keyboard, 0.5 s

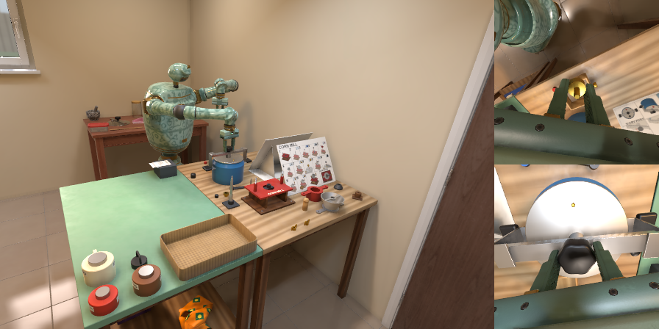R -73 580 1598, 0 100 0, -73 0 -68, 48. L -168 470 2007, 0 100 0, 100 0 -9, 24. Base. Camera 782, 3 39 92, 100 -6 0

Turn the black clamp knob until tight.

R> r9 z14 L> x23
